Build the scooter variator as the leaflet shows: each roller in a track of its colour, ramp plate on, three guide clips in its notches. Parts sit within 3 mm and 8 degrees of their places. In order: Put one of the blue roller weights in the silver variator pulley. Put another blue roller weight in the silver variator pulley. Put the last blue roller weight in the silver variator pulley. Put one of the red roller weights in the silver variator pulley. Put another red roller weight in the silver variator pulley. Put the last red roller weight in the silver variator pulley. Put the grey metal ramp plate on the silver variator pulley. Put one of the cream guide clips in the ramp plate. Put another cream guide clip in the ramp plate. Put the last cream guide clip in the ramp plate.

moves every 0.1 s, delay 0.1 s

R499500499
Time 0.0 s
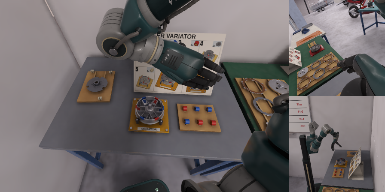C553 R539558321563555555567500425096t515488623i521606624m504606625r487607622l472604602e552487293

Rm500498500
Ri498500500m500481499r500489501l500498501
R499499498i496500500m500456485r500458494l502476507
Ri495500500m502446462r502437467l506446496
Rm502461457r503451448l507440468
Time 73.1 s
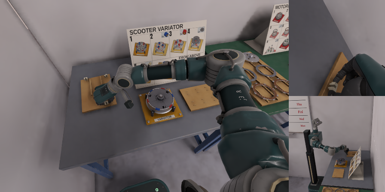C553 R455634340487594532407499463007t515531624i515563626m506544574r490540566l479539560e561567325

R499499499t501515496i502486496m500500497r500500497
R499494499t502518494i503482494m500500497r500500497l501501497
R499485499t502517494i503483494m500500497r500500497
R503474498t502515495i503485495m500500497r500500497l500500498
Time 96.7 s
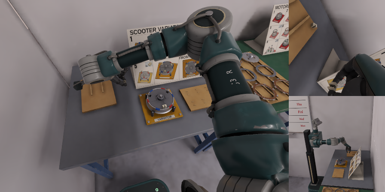C553 R481611353549587510482499598006t516531624i516560626m507545563r490543557l478542551e541542328

R543502486499521500500t500506499i500494499e518486497
R543502485499521499500e517480495
R543503485499521499500t501505499i501494498e518485495
R534507488499516499500t501504499i501495498m500500501l500500501e515495497
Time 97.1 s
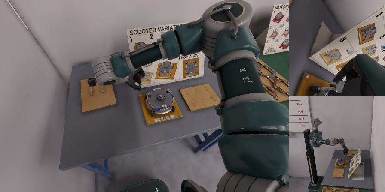C553 R499612348549587495511499599006t515532624i515561626m507544566r490542559l479541553e549538326

R521513492500510499500t501503499i501497499m500500502r500499501e509504500
R509513496500505499500t500503499i500497499m500500503r500499502l500499502e502506501
R502507498t500504499i500496499
Rt500505499i500495499
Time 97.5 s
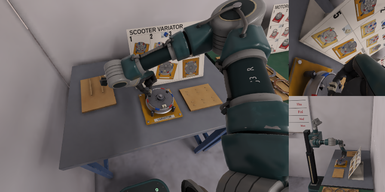C553 R509616344548587487527499596006t516531624i516561626m507543568r490541561l478540555e553538326

Rt501506499i501494499m500500499r500500499l501500500
Rl501501499
R499500499499500500500t500504499i500495499
R498500499497499500500t500503499i500496499
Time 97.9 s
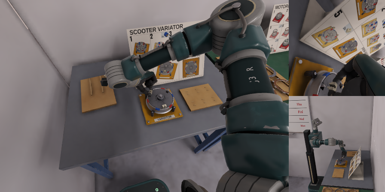C553 R509616344548586487528499596006t516532624i516561626m507543568r490541561l479540555e553538326

R498501499496499500500t500502499i501497499m500500501r500500501l500499501
R498503499497499500500m499500502r500500502l500499502
R498505499498499500500t500502500i500498499m499500503
R499505499t500503499r500500502
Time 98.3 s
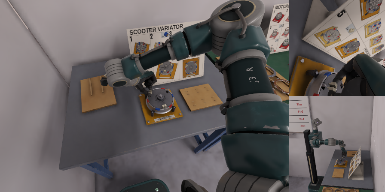C553 R508617344549586484527503596006t515531624i516561626m507543569r490541561l479540556e553538326

R499505499t500505499i500496499m500500501r500500501
R499504499i501495499m500500499r500500499
R498503499t500506499i501493498m500500498l500500499
Ri501494498m500500497r500500498l500501498
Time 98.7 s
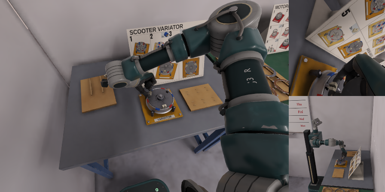C553 R508619344549586483526504596006t515531624i515561626m506543571r490541563l479540557e553540326

R499501499t501505499
R499502499t501504499i501496499
R499503499
R500503499m500500501
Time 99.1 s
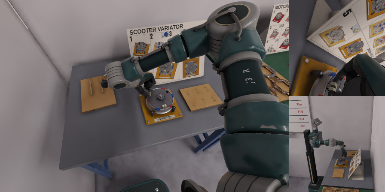C553 R508620344549586483526504596006t515531624i516560626m506543568r490541561l478540555e553540326

R500502498i500496499l501499501
hold
Ri500497499r500500501
hold
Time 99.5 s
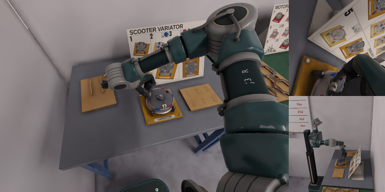C553 R508621344549586483526504596006t515531624i516561626m506543569r490541561l479540555e552541327

Rm500500501
hold
Rt500502500i500498500
Rt500499500i500501500m500500499
Rt500499500
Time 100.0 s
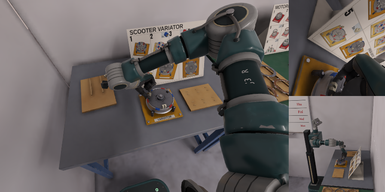C553 R508621344549586483526504597006t515531625i515561626m506543569r490541562l479540556e552541327

Rt500498500i500502500
Rt500498500i500503500
Rt500496500i499505500
Rt500494500i499510500m500500502r500500502l500500502
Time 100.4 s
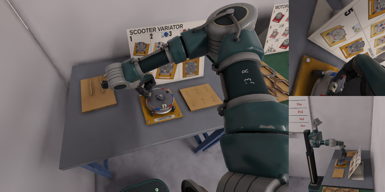C553 R508621344549586483526504596009t515528625i516563625m506543569r490541562l479540556e552541327

Rt500496500i499510500
Ri500508500m500501503r500500502
Rm500500502r500500502l500500502
Rm500500502
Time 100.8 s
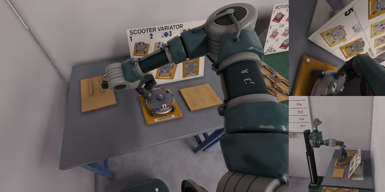C553 R508621344549586483526504596019t515524625i515573625m506544571r490541564l479539558e552541327

Rm500500502r500500502
R499492499i500499500m500500502
R498482500500500501500i500501500
R489477507503502505500t500501500i500500499
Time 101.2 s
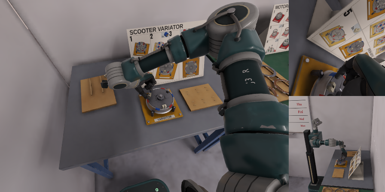C553 R508619344549586483526504596020t515524625i515574625m506543574r490541566l479539559e553540326

R476478516505504510500t500506499i500495499r500500499e494491499
R465484523507506513500t500501500i500497501r500499500e488496501
R460490526508507515500t500499500i500497501e485501502
R460496527509507516500t500501500i500499500e484508503
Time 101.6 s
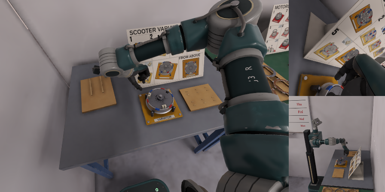C553 R497612351535593487532501595016t515526624i515571625m506543574r490540566l479539559e551537326

R460498527509507517500t500498500i500498500e484509503
R461501527509507517500e483511503
R461503526509507517500t500498500e481513503
R460506526509506517500e482514502
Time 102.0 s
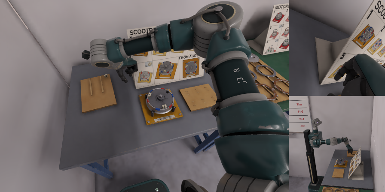C553 R481612363512599496541499591017t515524624i515570626m506543574r490540566l479539559e544540327

R460508526509506517500
R460511527509507517500
R460513527510507517500
R461516526510507517500
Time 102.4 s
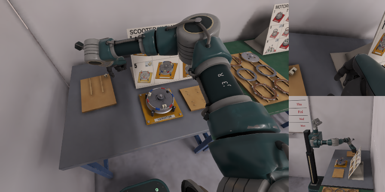C553 R464615375489599507550499586017t515524624i515570626m506543574r490540566l479539559e536546328

R463519524509506516500e473524498
R473521516506504512500
R486522508504502506500
R495517502502501502500
